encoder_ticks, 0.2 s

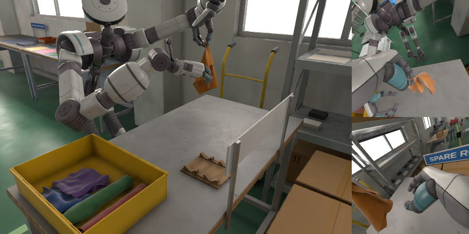R joints 91 33 -41 103 77 -61 61, 776 46 1130, -19 81 -56, 97 23 -1, 34, tips 21 31 153, 30 85 155, 6 86 154. L joints 147 39 -92 82 131 -114 -106, 692 207 1258, 24 9 -97, 91 34 26, 0, tips 21 -52 151, 29 -68 153, 6 -66 152. Torso joints 387. Base. Camera 1429 -954 1465, -57 71 -42, 78 63 1
3080,2418,1577,3219,2920,1356,2737,34,21,31,153,30,85,155,6,86,154,3722,2490,1002,2985,3541,745,847,0,21,-52,151,29,-68,153,6,-66,152,387,0,0,2048

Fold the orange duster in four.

3066,2400,1577,3229,2902,1377,2762,35,21,30,153,30,85,155,6,86,154,3722,2491,1002,2985,3541,745,847,0,25,-73,142,29,-52,147,7,-61,150,387,0,0,2048
